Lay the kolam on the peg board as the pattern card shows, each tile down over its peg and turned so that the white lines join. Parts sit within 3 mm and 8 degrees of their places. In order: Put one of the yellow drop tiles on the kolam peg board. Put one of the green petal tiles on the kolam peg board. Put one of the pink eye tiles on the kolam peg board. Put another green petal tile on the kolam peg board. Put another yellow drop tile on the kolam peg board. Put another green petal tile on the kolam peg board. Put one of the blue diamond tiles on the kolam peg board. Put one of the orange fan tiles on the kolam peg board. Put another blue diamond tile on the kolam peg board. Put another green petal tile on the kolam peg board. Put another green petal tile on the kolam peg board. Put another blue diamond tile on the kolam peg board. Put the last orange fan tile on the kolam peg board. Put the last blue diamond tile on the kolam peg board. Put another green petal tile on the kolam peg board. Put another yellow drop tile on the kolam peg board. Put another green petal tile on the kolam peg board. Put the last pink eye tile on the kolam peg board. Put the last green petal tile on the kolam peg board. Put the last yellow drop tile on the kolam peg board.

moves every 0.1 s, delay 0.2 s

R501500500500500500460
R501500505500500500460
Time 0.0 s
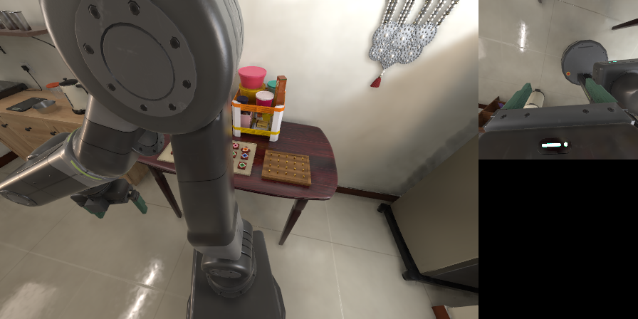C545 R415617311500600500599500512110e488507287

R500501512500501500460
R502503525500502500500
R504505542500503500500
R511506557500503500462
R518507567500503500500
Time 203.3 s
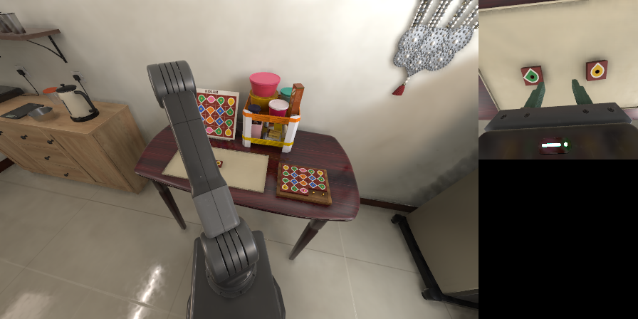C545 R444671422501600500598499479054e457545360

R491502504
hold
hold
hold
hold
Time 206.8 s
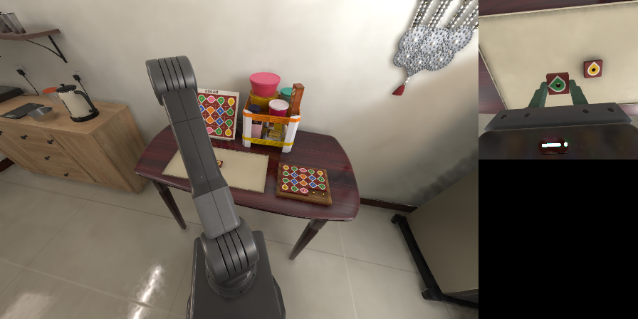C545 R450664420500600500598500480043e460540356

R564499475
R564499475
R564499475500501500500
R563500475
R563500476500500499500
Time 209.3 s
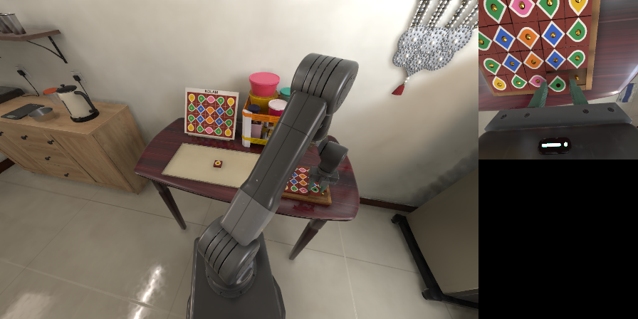C545 R590669367500600500598500479043e543535340

hold
hold
R498499500
R497499500
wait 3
R499501499
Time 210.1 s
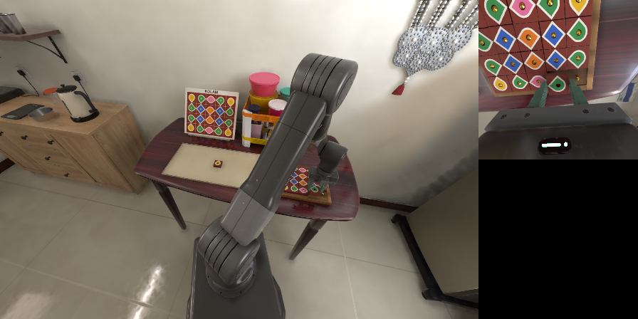C545 R589669367500600500598500478043e542535340

R499502499
R499504499
R499505499
R499505499
R499504500
R499506499
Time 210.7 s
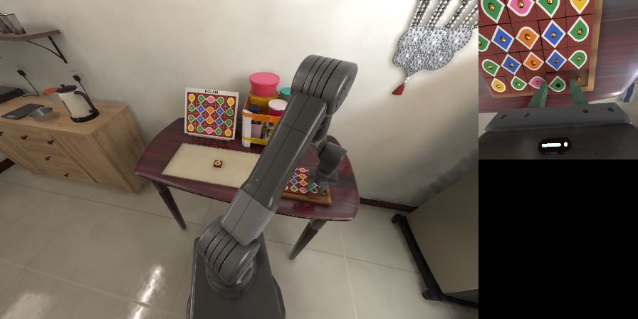C545 R589671367500600500598500478043e543536341

R499506499
hold
R499501499
hold
hold
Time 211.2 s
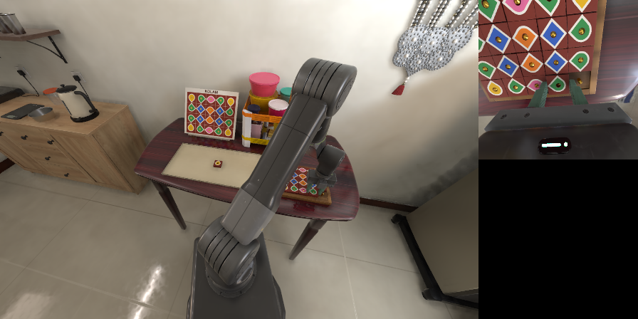C545 R589674367500600500598500478043e544538342

R499499499500499500515
R499499499500499500510
R499499499500500500500
hold
hold
R499499500
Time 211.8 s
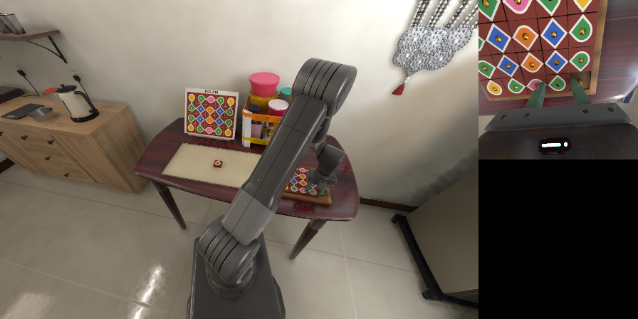C545 R589674367500600500598500479058e544538342

hold
hold
R499498499
R498491500
R494484502
R481482507
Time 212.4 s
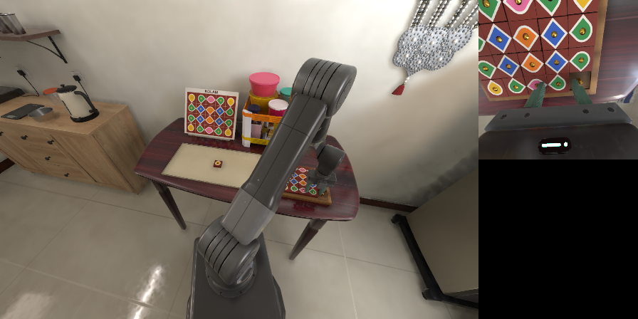C545 R589674367500600500598500479053e544538342

R467484513
R453489519500499500500
R443493524
R438496526
R437498526500499500500
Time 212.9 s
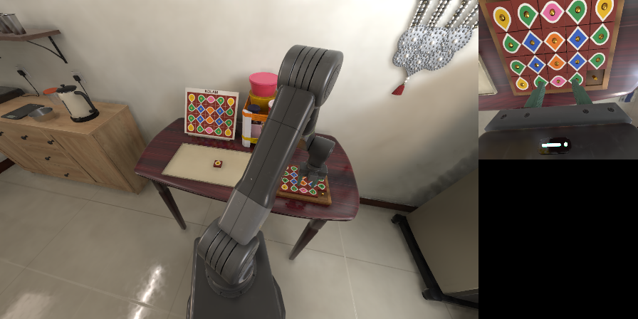C545 R575666373500600500598500480053e533531342

R437500525
R437500526
R437499526501499501500
R437499526
R437499526
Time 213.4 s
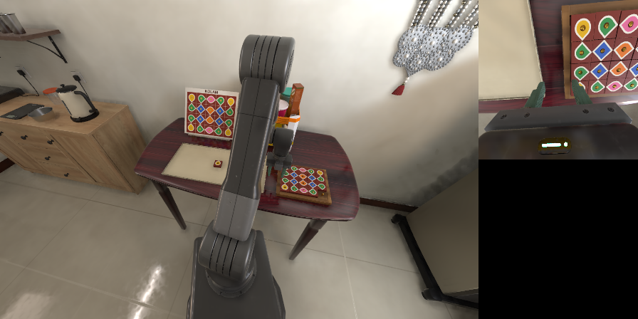C545 R542666387501600499598499481053e512528348

R437500527500499501500
R438503527
R438506526500499500500
R437509526501499500500
R438512526501499501500
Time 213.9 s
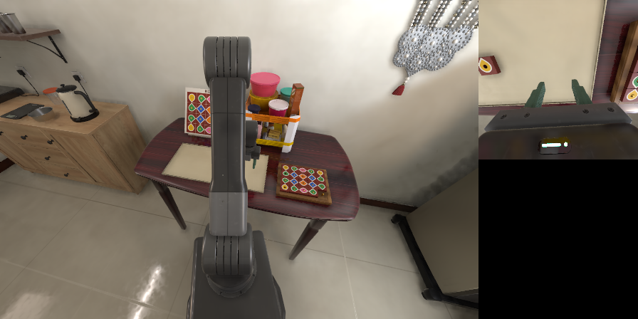C545 R508666402500600499598500482053e492530353

R442514525
R448514523500499501500
R462511516
R477508509
R490503504
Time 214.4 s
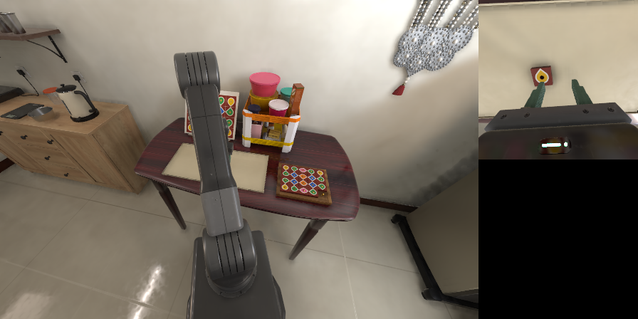C545 R476673415500600500599499484053e473539361

hold
hold
R501500500
hold
R500504500
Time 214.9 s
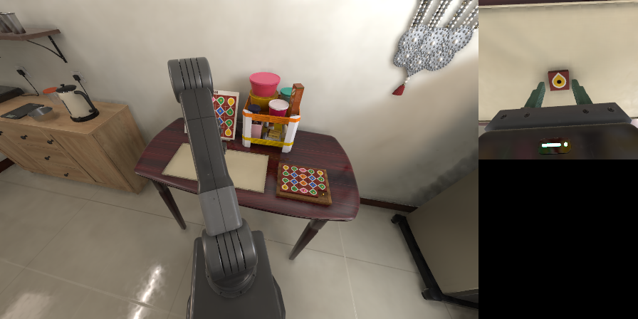C545 R469675418500600500599500484053e470542362

R501507499500499500500
R501508499
R501506499
R500503499
hold
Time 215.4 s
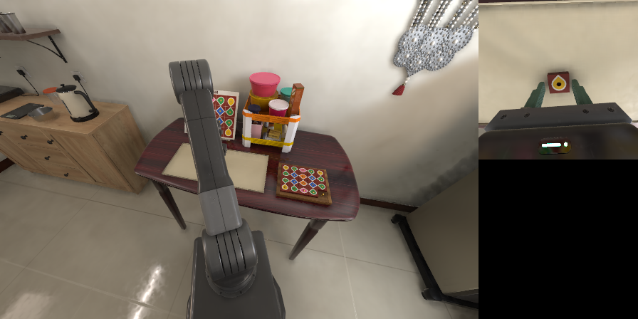C545 R469677418500600500599500485053e469544364

hold
R500499499501500500480
hold
R501499500500500500500
hold
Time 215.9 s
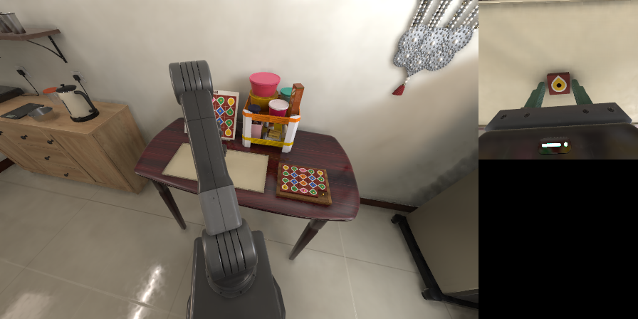C545 R469678418500600500599500485053e469544364

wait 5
R501499499
hold
hold
hold
R500485499
R501471498
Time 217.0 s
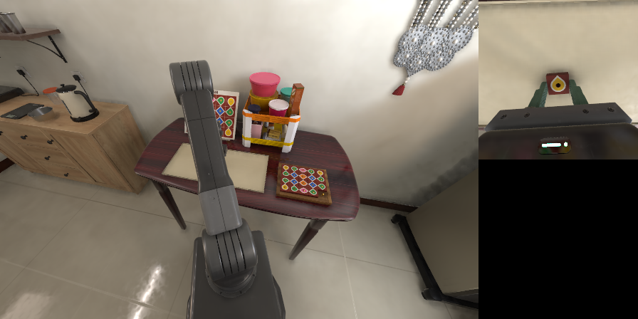C545 R470678418500600500599500485043e469544364

R507469495
R516474493
R531481487
R545488482500501500500
R553495478
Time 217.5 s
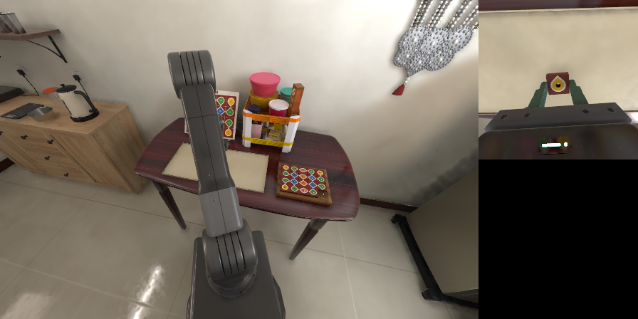C545 R473667417500600500599500485043e473536358

R557498476500501500500
R558499475
R558499475500501499500
R558499475
R558500475499501499500
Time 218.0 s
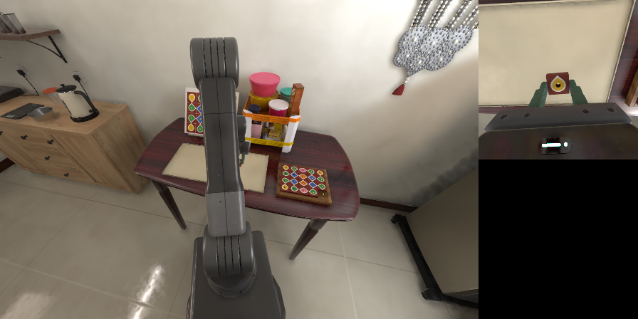C545 R501663405499600500599501484043e489529352

R558500475
R558499476500501499500
R558499476
R558500475500501499500
R558500475
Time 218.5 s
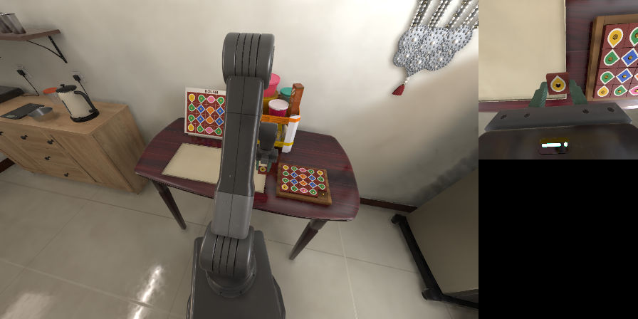C545 R533663392499600500598501482043e507527348

R558499475500501500500
R558501476
R558503476499501499500
R557506476
R557508476500501499500
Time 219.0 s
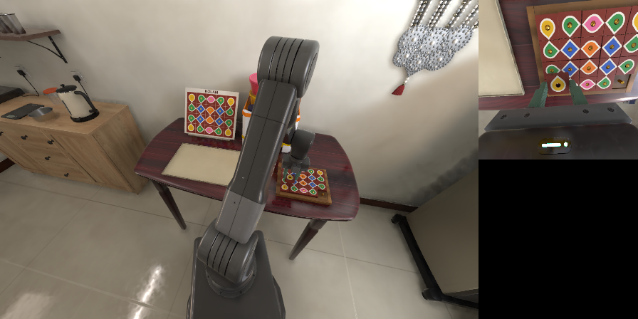C545 R565664379499600501598501480043e526529343

R554509477
R548508479500501499500
R535506485
R520504491
R508502496
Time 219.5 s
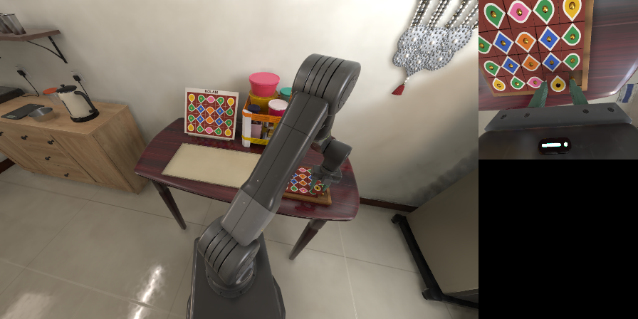C545 R594668367499600500598501479043e545536339

hold
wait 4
R499499500
hold
hold
hold
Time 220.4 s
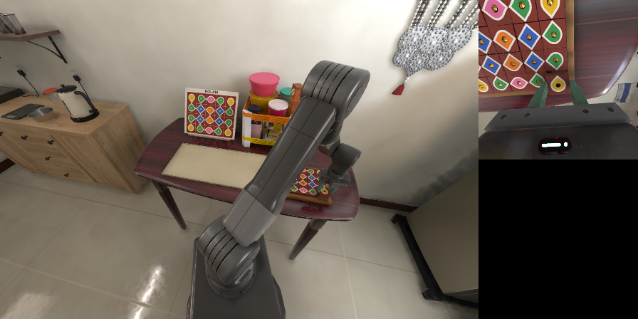C545 R600670364500600500598500479043e549538338

R499500499
R499502499
R499504499
R499504499
R499504500
R499505500
R499506499
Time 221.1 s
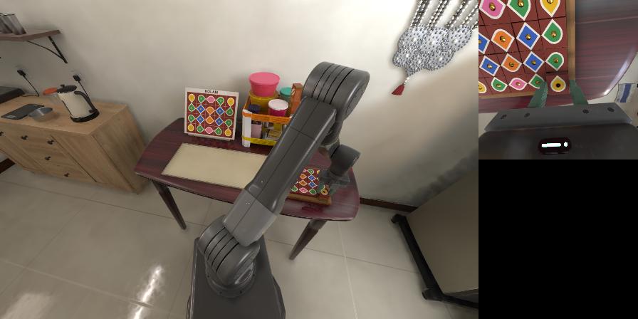C545 R600671364500600500598500479043e549539339

R499506499
hold
hold
hold
R499500499500499500514
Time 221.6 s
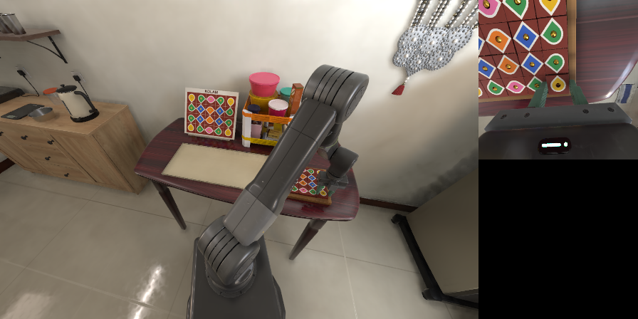C545 R600674364500600500598500479043e550541340

R499499499500499500511
hold
hold
hold
hold
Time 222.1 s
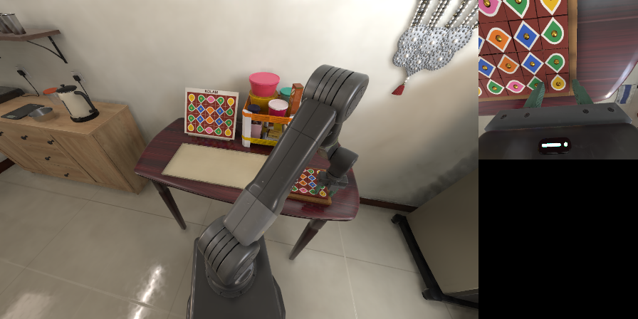C545 R600674364500600500598500479054e550541340

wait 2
R499493500
R498484500500501500540
R495469502500501500540
R491457504500500500540
R485449508500500500540
R479447511500500500540
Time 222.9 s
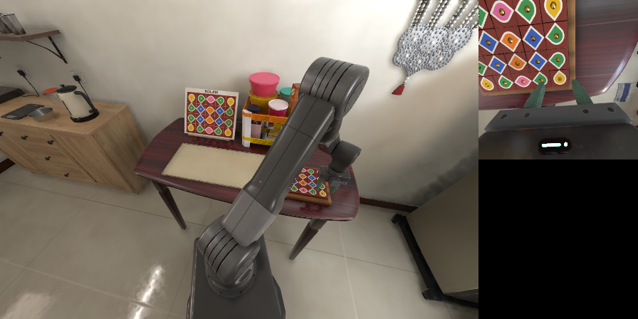C545 R598664365500600500598500479054e547536338

R474449514500500500531
R472454516
R477466513
R484479508
R492490503
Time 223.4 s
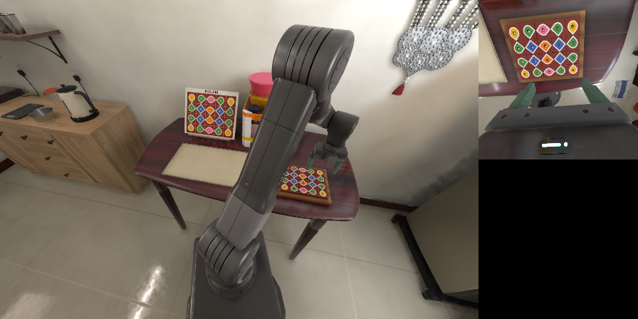C545 R586638373500600500598500479102e530522329

hold
hold
hold
hold
hold
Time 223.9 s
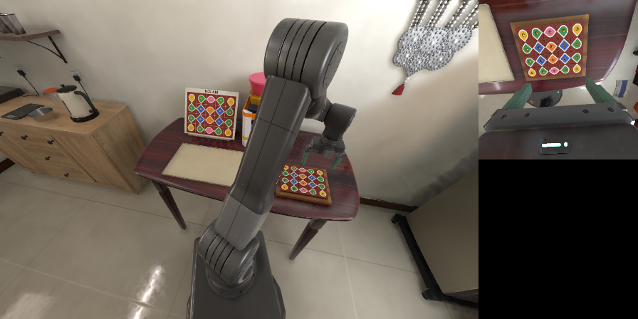C545 R584634374500600500598500479110e526520327

hold
hold
hold
hold
hold
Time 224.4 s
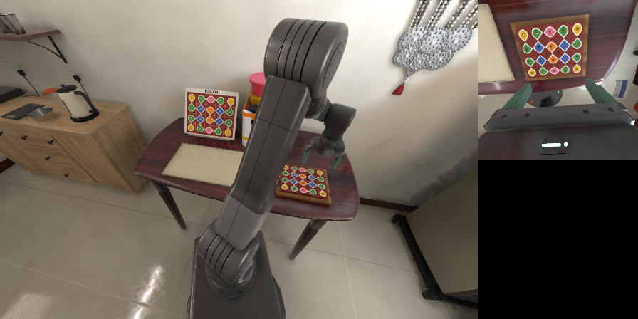C545 R584634374500600500598500479110e526520327

done
